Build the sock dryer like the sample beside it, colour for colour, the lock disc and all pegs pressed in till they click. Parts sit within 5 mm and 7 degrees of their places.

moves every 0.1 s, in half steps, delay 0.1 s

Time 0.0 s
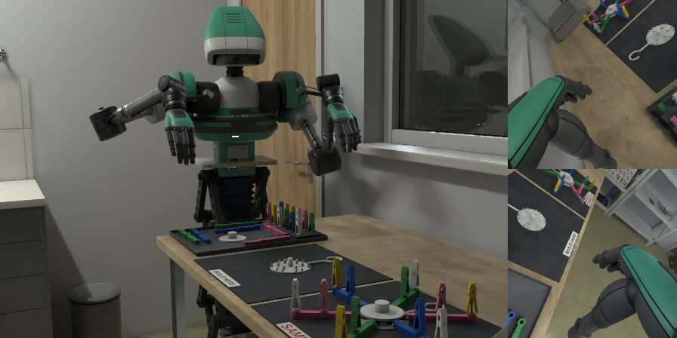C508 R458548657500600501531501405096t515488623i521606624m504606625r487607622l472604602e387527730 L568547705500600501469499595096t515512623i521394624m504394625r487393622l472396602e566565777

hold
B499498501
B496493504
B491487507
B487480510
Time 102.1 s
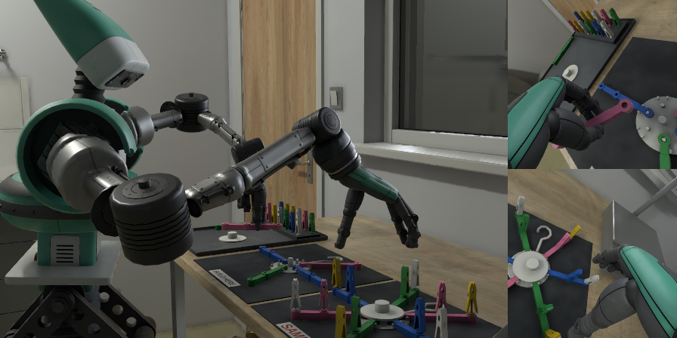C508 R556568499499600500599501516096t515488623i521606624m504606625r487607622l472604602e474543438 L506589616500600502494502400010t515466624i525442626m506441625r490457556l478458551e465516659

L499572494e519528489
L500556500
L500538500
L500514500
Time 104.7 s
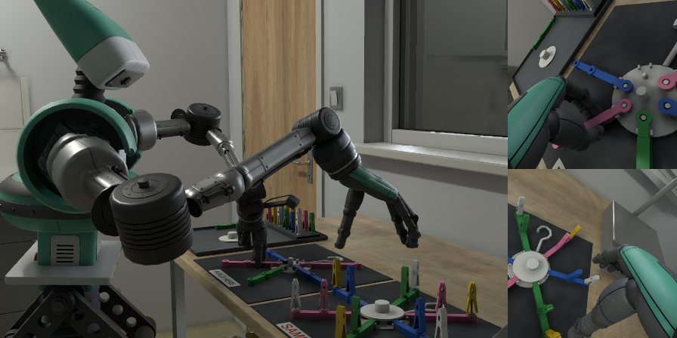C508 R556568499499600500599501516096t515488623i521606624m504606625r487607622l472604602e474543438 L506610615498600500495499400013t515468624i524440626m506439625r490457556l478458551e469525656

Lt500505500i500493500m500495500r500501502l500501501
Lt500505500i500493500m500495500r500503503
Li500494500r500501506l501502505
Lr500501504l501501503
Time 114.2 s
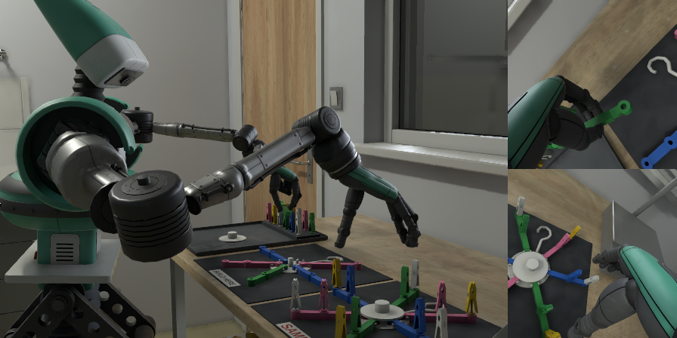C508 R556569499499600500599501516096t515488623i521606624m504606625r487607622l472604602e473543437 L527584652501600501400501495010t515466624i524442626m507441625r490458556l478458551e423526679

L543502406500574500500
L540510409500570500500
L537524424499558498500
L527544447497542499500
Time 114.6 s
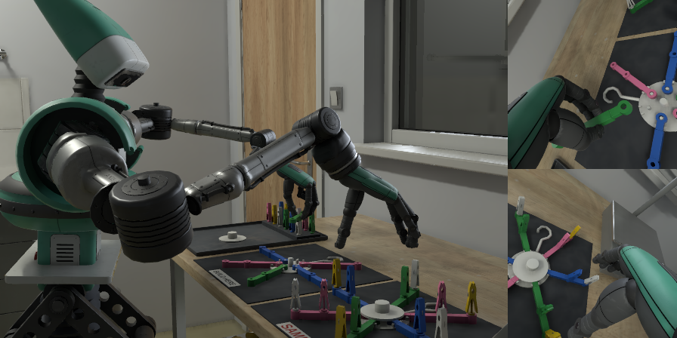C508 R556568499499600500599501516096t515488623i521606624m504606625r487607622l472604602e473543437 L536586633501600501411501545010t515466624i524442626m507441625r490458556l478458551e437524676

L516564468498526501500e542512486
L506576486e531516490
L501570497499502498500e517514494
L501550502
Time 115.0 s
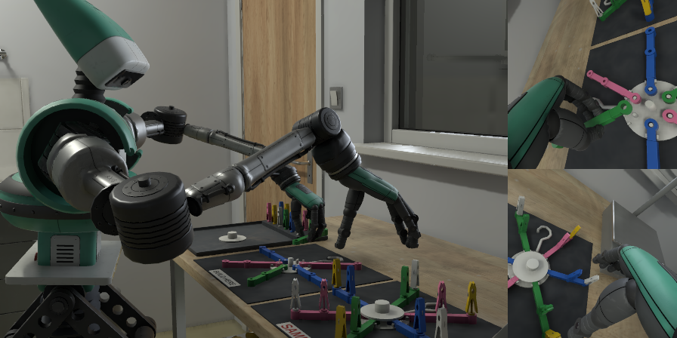C508 R556569499499600500599501516096t515488623i521606624m504606625r487607622l472604602e474543438 L538601629501600501417501555010t515466624i524442626m507441625r490458556l478458551e444527673

L500526500
L497512499
hold
hold
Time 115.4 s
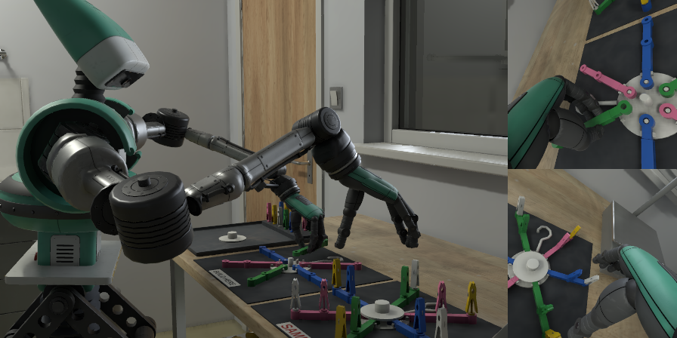C508 R556568499499600500599501516096t515488623i521606624m504606625r487607622l472604602e474543438 L538604629502600500416501555010t515466624i524442626m507441625r490458556l478458551e445528673

hold
L501500502498498501500
L501502502496498502500
L503504501496498502500
L502508499
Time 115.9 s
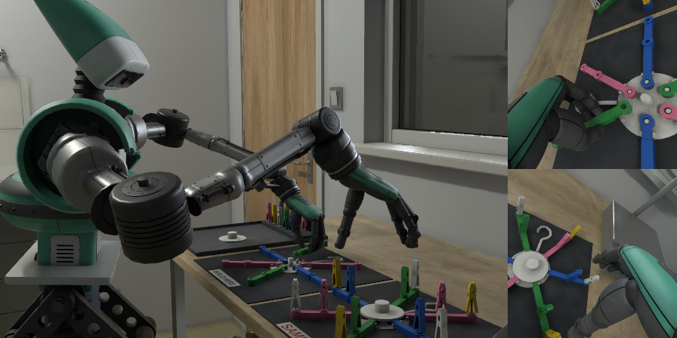C508 R556568499499600500599501516096t515488623i521606624m504606625r487607622l472604602e474543438 L538605629501600499416501554010t515466624i524442626m507441625r490458556l478458551e445528673

L500512500
L498514501
L498514501
L500514500
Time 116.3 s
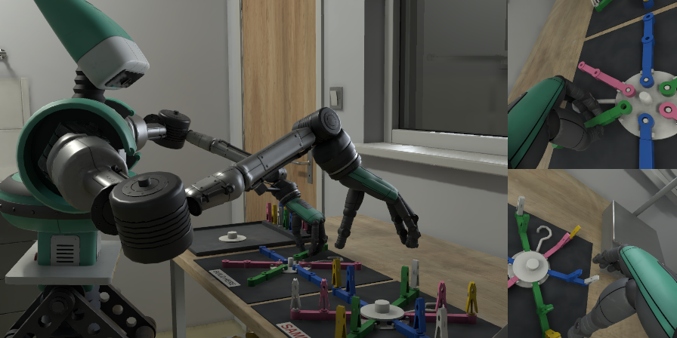C508 R556568499499600500599501516096t515488623i521606624m504606625r487607622l472604602e474543438 L538608629501600498416501554010t515466624i524442626m507441625r490458556l478458551e446529673

L500510500
L500508500
hold
hold
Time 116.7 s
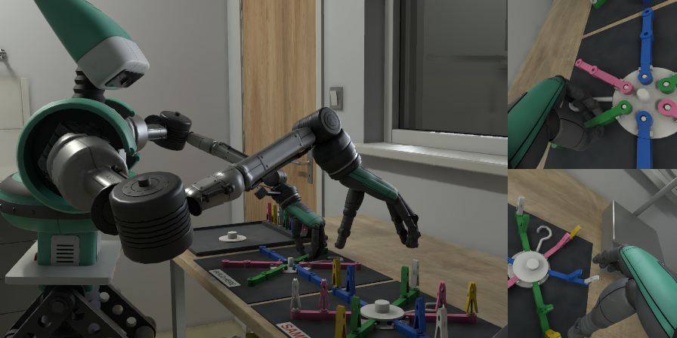C508 R556568499499600500599501516096t515488623i521606624m504606625r487607622l472604602e474543438 L538610629501600498416501554010t515466624i524442626m507441625r490458556l478458551e446530672

hold
Lt501495499i499503499m500503499
Lt500501500i500501500m500501500
Li500499500m500499500
Lt500501500i500498500m500498500
Lt500501500i500497500m500497500
Lt500503500i500497500m500497500
Lt500507500i500492500m500494500r500500503l500502502
Lt500505500r500501504l501502503
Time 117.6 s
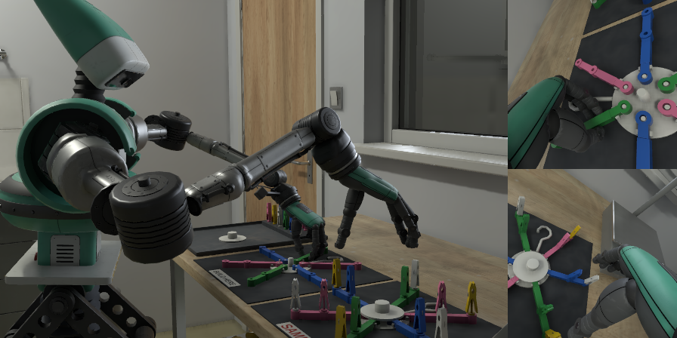C508 R556568499499600500599501516096t515488623i521606624m504606625r487607622l472604602e474543438 L538610629501600498416501554018t515470625i524438626m507437626r490458556l478458551e446530672

Li499496500r500502507l501502504
Lm499499500l500501505
Lr500501504
Ll500500503
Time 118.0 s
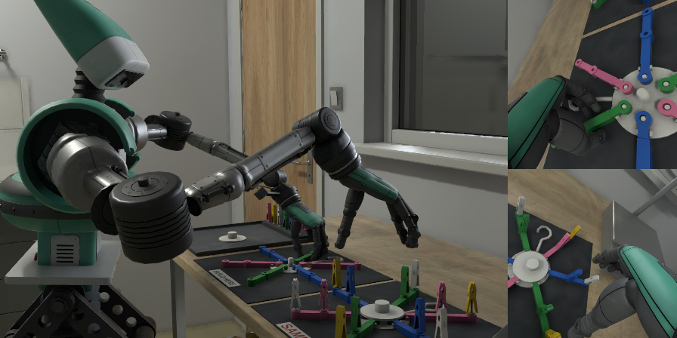C508 R556568499499600500599501516096t515488623i521606624m504606625r487607622l472604602e474543438 L538610629501600498416501554026t515474625i523433626m506433626r490460564l478461557e446530672

Lr500500502
hold
L500492500l501500501
L500480500
L500460500
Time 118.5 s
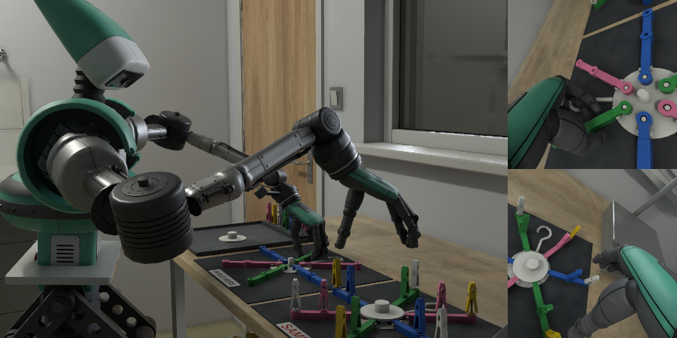C508 R556568499499600500599501516096t515488623i521606624m504606625r487607622l472604602e474543438 L538608629501600498416501554027t515474625i523433626m506433626r490460566l479461559e446529673

L498434501501500502500
L495414503503498501500
L487408511503494501500e468470511
L472420529501486502500e454476516
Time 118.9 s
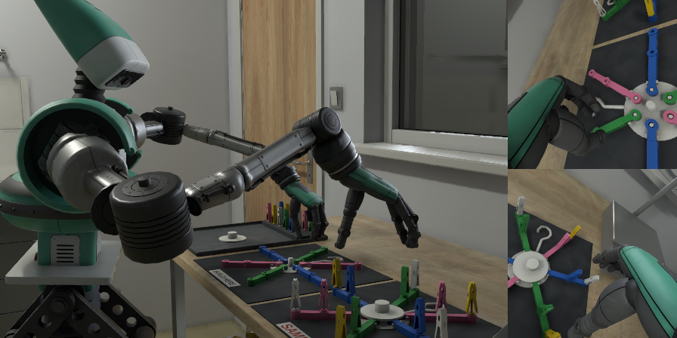C508 R556568499499600500599501516096t515488623i521606624m504606625r487607622l472604602e474543437 L537591630500600500415500552027t515474625i523433626m506433626r490460566l479461559e441525674

L454444551500478500500
L437472571500470500500
L426488585500464500500
L418498591501460502500
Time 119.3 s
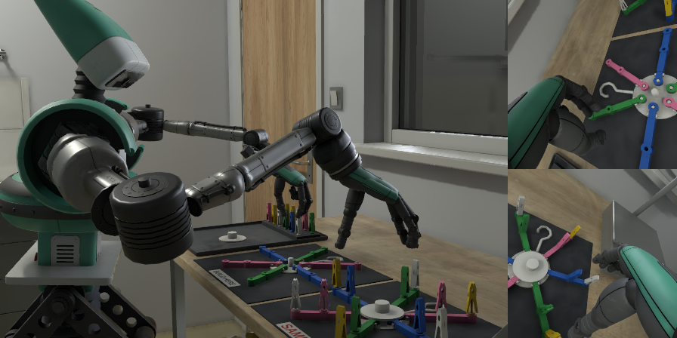C508 R556568499499600500599501516096t515488623i521606624m504606625r487607622l472604602e474543437 L527583642501600500407501536027t515474625i523433626m506433626r490460566l479461559e428525678

L416500592501460502500
L418500591500460500500
L418500593498460501500
L418502593499460503500
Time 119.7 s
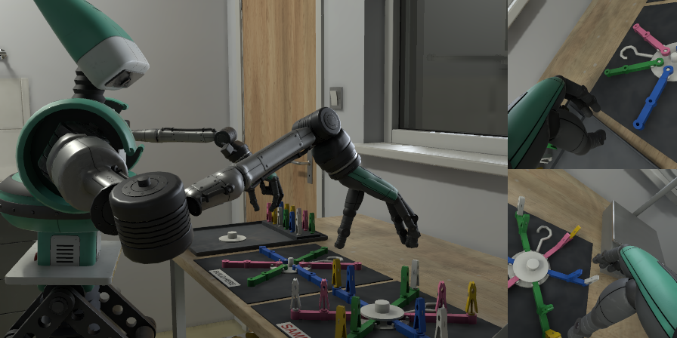C508 R556568499499600500599501516096t515488623i521606624m504606625r487607622l472604602e474543437 L506583664501600499400501502027t515474625i523433626m506433626r490460566l479461559e398534677

L418502593501460502500e418530469
L425510583501464502500e429528468
L437524571501470502500e444518472
L455542553501478502500e464510480
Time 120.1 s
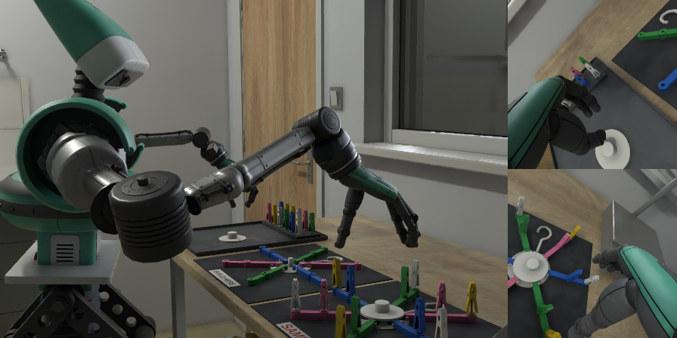C508 R556568499499600500599501516096t515488623i521606624m504606625r487607622l472604602e473543437 L491585681501600500402501478027t515474625i523433626m506433626r490460566l479461560e385539671

L475556530501486502500e481506489
L489556514e491504495
L495544504500498500500
L498526501
